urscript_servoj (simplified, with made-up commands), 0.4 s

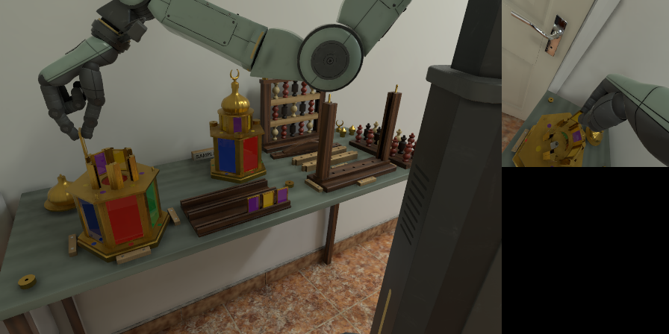R joints -87 28 85 21 -78 -30, 29 662 245, -3 5 -100, -48 88 6, 0, tips 20 49 148, 22 67 149, 8 54 76, -13 52 68. Torso joints 753. Base. Camera -457 284 423, 89 12 -43, 13 -99 -1
servoj([-1.5136, 0.4886, 1.4893, 0.3594, -1.3657, -0.5154])
rq_move(255)
set_thumb([0.020, 0.049, 0.148])
set_index([0.022, 0.067, 0.149])
set_middle([0.008, 0.054, 0.076])
set_ring([-0.013, 0.052, 0.068])
set_torso([0.753])
set_base([0.000, 0.000, 0.0000])

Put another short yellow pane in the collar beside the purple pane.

servoj([-1.5039, 0.4868, 1.4626, 0.3982, -1.3516, -0.5725])
rq_move(254)
set_thumb([0.021, 0.057, 0.145])
set_index([0.024, 0.058, 0.147])
set_base([0.000, 0.000, -0.0005])
